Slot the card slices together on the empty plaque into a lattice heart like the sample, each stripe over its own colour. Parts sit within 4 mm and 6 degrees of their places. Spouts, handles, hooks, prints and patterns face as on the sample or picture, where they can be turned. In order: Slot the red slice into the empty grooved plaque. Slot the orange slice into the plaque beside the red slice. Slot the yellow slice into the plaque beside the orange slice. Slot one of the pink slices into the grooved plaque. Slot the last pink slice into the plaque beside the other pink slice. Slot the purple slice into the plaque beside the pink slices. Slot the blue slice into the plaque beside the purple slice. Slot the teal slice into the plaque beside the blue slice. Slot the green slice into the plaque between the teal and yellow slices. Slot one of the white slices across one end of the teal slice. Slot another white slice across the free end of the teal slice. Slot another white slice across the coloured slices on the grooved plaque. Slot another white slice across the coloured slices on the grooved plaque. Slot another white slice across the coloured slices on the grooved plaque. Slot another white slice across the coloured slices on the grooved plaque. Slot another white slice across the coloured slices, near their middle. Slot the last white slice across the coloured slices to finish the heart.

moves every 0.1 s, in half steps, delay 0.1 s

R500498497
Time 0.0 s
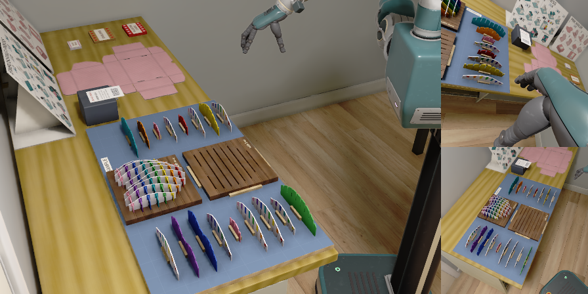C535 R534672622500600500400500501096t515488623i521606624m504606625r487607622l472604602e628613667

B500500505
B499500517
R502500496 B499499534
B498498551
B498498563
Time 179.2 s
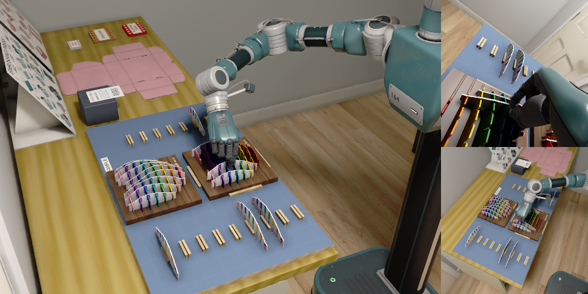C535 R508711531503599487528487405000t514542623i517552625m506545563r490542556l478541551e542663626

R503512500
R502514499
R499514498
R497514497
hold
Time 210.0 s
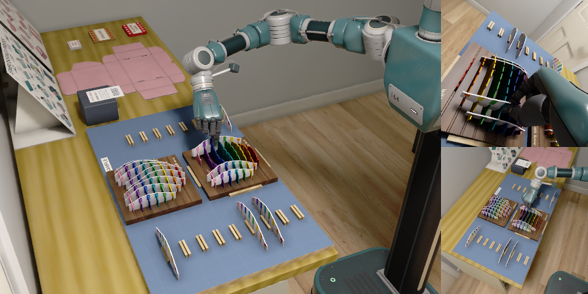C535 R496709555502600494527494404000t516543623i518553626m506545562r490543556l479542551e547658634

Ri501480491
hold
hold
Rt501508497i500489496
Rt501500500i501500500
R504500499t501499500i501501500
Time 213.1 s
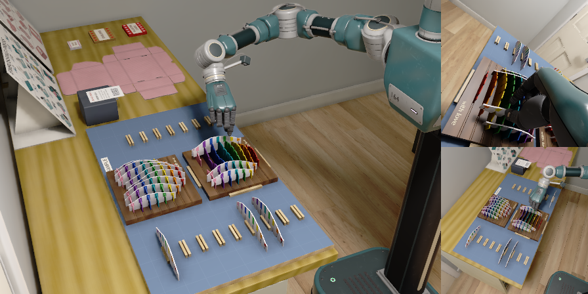C535 R506706560505599488528487405001t515535625i516559626m506543574r490540566l479539560e554656642

R502520499t500504500i500496500
R502516499t500506500i501494500
R504512499t500506500i501493500
R503506500t500503499
R502500499501500502500t500506498i501493498m500500499r500500499l500500499
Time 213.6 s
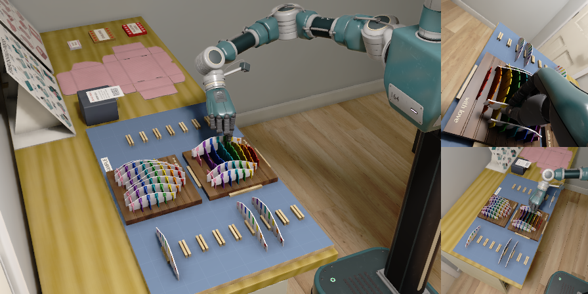C535 R506711560505599488528487405000t515540625i516554626m506543574r490540566l479539560e554657641

R502500499t501510496i501490496m500500497r500500497l500500498
Rt502513495i502488495l501500497
Rm500500497r500500497
Rt502512496i502490496m500500497r500500497l501501497
Rm500500497
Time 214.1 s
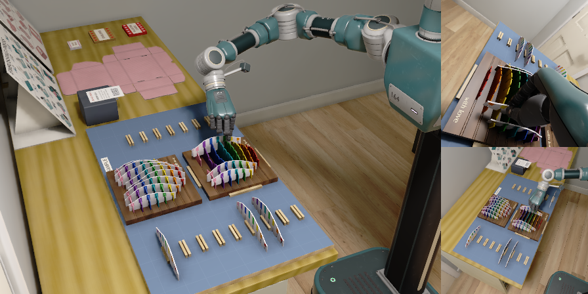C535 R506711560505599488528487405000t515540624i517551625m506543571r491540563l480539557e554657641

R503498497m500500497r500500497l500500498
R503498495i501491496m500500497r500500497l500500498
hold
R502498493i501492497m500500497r499501497l500501498
R503500495
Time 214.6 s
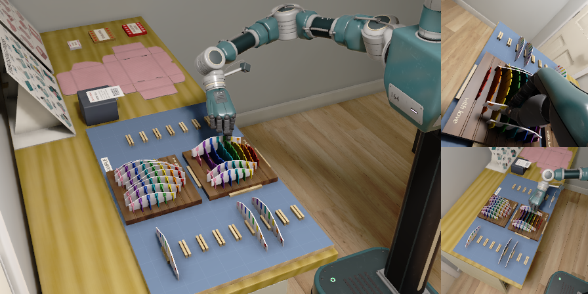C535 R506711560505599488528487405000t515539625i517550625m506544567r491540559l479540553e554657641

hold
R503502497t501514495i501493497m500501498r500501499l500501499
hold
R503504497
R502506499m500501499r500501499l500501499
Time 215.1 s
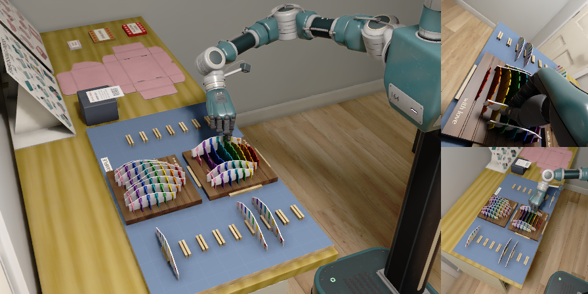C535 R506711559504599488528487405000t515538625i517550625m506544563r490541557l478541552e554657641

hold
R502506499
hold
hold
R503502500500496500500t502521492i502488495r500501500
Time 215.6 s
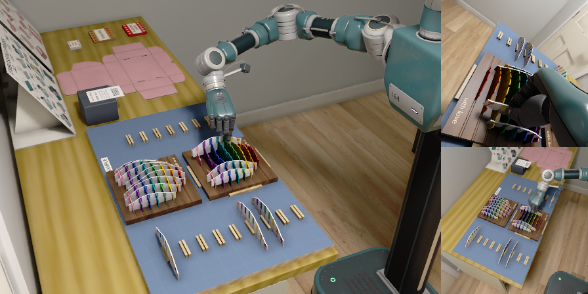C535 R506711559504599488528487405000t515539625i517550625m506545563r490542556l478542551e553657641

R503498500500492500500t503524490i503485493
R503496500500488500500i503485493
R503496497500488500500t503522491i503485493
R503496497500492500500i503485493
hold
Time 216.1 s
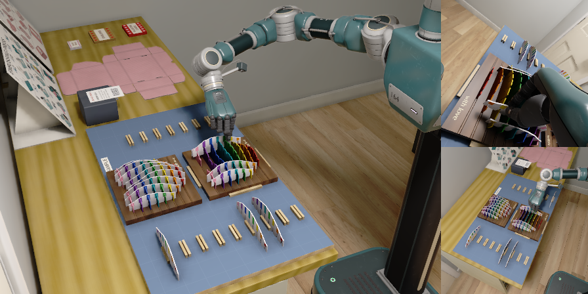C535 R506711559506599488535487407000t515539625i517549625m506545563r490543556l478542551e552658640

hold
hold
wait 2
R500498497500502500500
R500498497500504500500
R500498497
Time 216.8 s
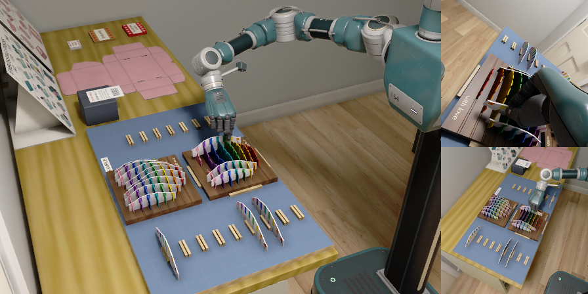C535 R506711559506599488536487407000t515539625i517549625m506545563r490543556l478542551e552658639

R500500497
hold
hold
hold
R502502499500502500500t503526489i503484492
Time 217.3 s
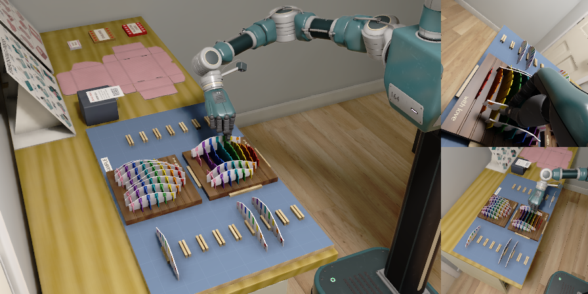C535 R505710559506599488534487407000t516539625i517549625m506545563r490543556l478542551e552658639

R500504497t503527488i503483492
R500506497t503528487i503482491
R502506496t503525489i504479490
R502508496
R501508494
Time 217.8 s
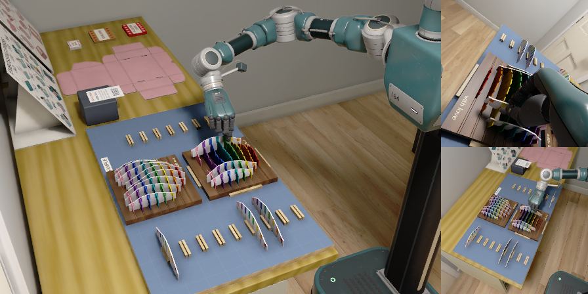C535 R505711560506599488533487407000t516541624i517552626m506545563r490543556l478542551e552658639

R501510494
R501512494
R502512496
R502512496
R505512496
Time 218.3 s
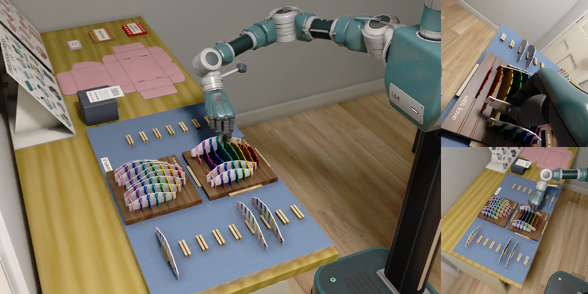C535 R505711559506599488533487407000t517541624i517551625m506545563r490543556l478542551e552658639

hold
R505512496
Rt501524489
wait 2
R503508497
R502504499
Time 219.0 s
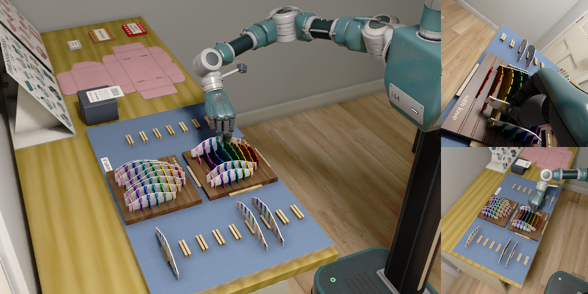C535 R505712559505599488533487407000t516541624i517552625m506545563r490543556l478542551e552658639

R499504498
R495504497
hold
R496500498
R497502497
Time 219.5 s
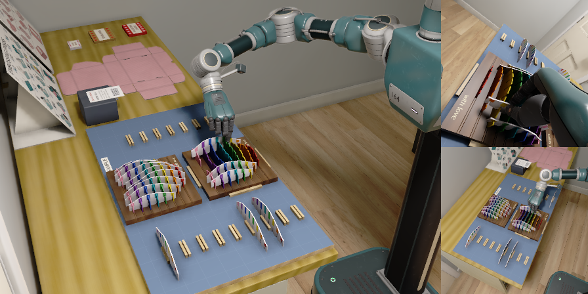C535 R505712559506599488534487407000t516541624i516552626m506545563r490543556l478542551e552659639

R497504497
R497506497
R499508498
R502508499
R503506500
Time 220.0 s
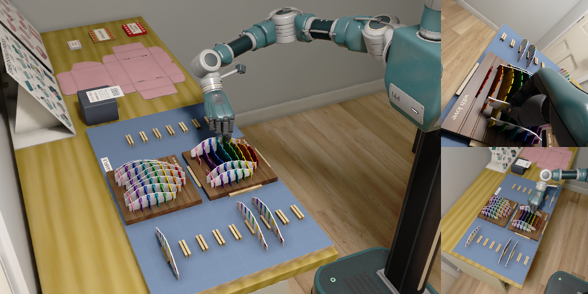C535 R505712559506599488534487407000t516541624i516552626m506545563r490543556l478542551e551659639

R503504500501502502500
hold
R502504499
Rt500524489i504477489
hold
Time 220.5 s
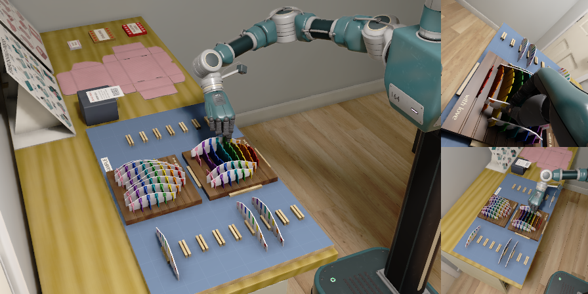C535 R505712559505599488533487407000t516541624i516552626m506545563r490543556l478542551e552659639

R503504500t500522490i504479490
R504502502
Rt500521491i503480491
R501500502
hold
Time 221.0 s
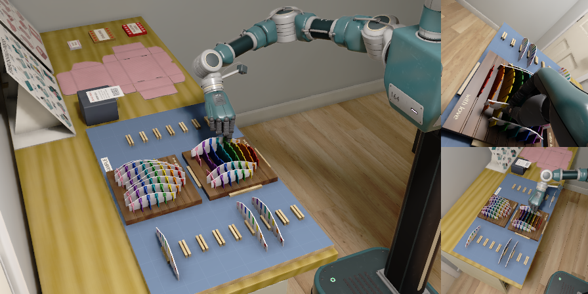C535 R505713560505599488533487406000t515542624i517552626m506545563r490543556l478542551e552659640

hold
Rt501519492i504480491
hold
R503500500t501518492i504481491
R502498499502500496500t501517493i503482492
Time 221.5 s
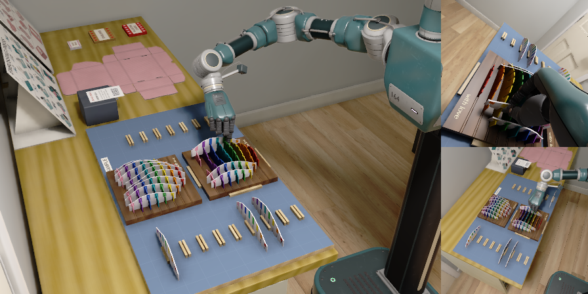C535 R505713560505599488533487407000t515542624i516553626m506545563r490543556l478542551e552658640

R502496499504500492500t501516494i503483493
R502496499505500491500t501515494i503484493
R503496500504500492500i499485493
R504498499
Rt501514495i497485494
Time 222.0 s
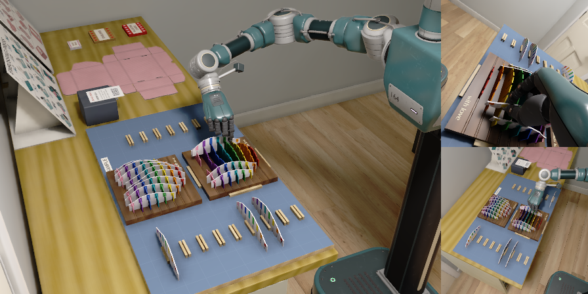C535 R505712560512599491532488406000t514542624i519553626m506545563r490543556l478542551e551659638

R502502499t504513495i502485494
hold
R500504497
hold
R502504499
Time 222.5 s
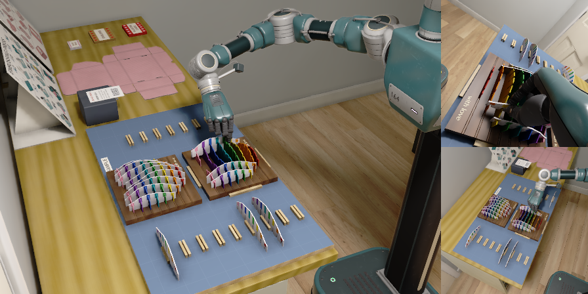C535 R505713560512599491532487406000t514542624i518553626m506545563r490543556l478542551e551659638

R502504499
R502504499
R502498499
Rt504513495i501486494
hold
hold
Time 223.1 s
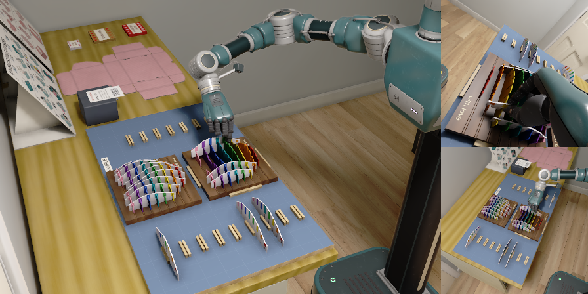C535 R505713560512599491532487406000t514542624i517553626m506545563r490543556l478542551e551659637

R502500499
Rt505514495
R502498499
R503498497501504502500
R503496497501508502500
